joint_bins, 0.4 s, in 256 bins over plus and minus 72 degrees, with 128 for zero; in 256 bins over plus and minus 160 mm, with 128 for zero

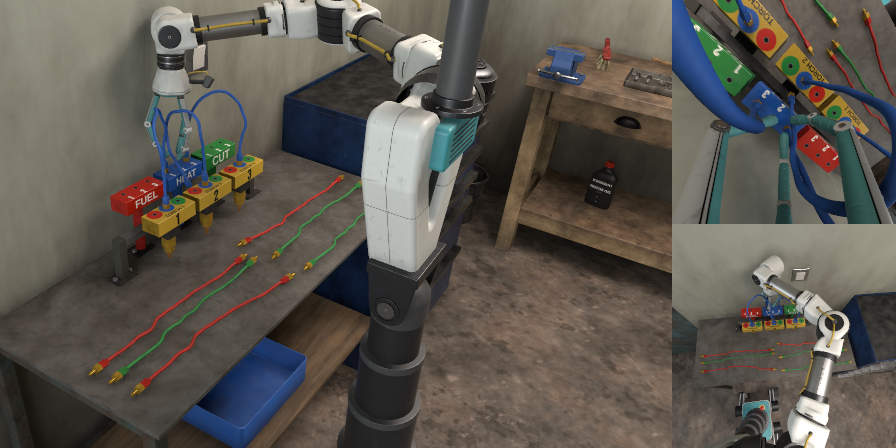R joints 96 32 -103 75 102 -81 -62, 682 -198 217, -5 7 -100, -23 97 8, 23, tips 0 -18 200, 15 9 200, -15 9 200. Torso joints 444. Base. Camera -289 876 929, 38 -76 -53, -87 -49 8

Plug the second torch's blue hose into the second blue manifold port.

130 129 129 128 128 127 110 39 128 127 128 129 129 128 127 128 128 129 128 128 128
